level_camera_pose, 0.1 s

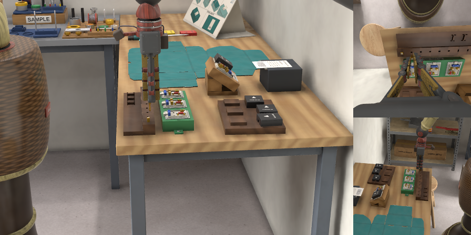R -72 510 1488, 0 100 0, -9 0 100, 8. Base. Camera 603, 0 36 93, 100 1 0
R482627622500600500491500600008 B500500500

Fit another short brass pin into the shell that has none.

R489626624500600500491500600000
